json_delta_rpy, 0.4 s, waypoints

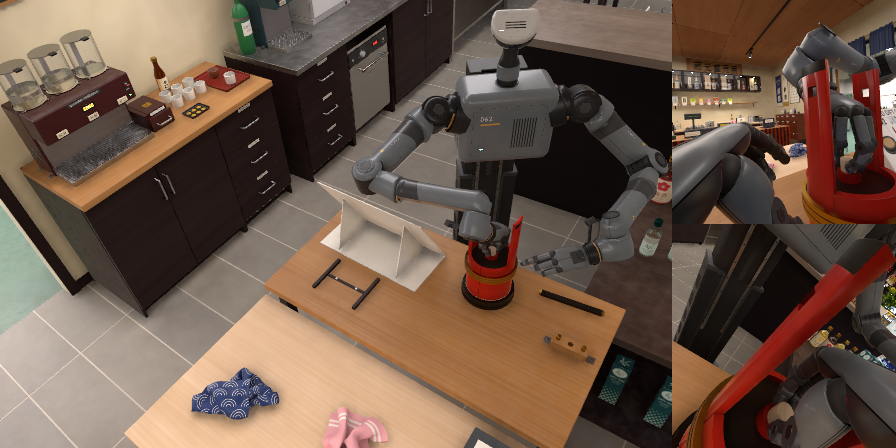R 404 -75 192, -2 8 -100, -71 70 7, 14, tips 17 31 123, 25 61 124, 6 60 124, -13 42 56. L 472 35 192, -26 -70 -66, -57 67 -49, 47, tips 16 -6 125, 27 -89 126, 6 -50 99, -13 -40 67. Base. Camera 1499 -364 1361, -73 -11 -68, -4 99 -12

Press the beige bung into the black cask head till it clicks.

{"right": {"position": {"x": 0.0, "y": 0.0, "z": -0.4}, "grip": 0.00, "thumb": {"thumb_x": 4.2, "thumb_y": 32.0, "thumb_z": -14.3}, "index": {"index_x": -1.0, "index_y": -16.9, "index_z": -6.4}, "middle": {"middle_x": 0.0, "middle_y": -15.9, "middle_z": -7.4}, "ring": {"ring_x": 0.1, "ring_y": 0.0, "ring_z": -0.1}}, "left": {"position": {"x": -0.2, "y": 0.0, "z": -0.2}, "grip": 1.00, "thumb": {"thumb_x": 1.0, "thumb_y": 19.4, "thumb_z": -3.2}, "index": {"index_x": 1.5, "index_y": -16.3, "index_z": -3.1}, "middle": {"middle_x": 0.0, "middle_y": -55.8, "middle_z": 24.9}, "ring": {"ring_x": 0.0, "ring_y": 0.0, "ring_z": 0.1}}}
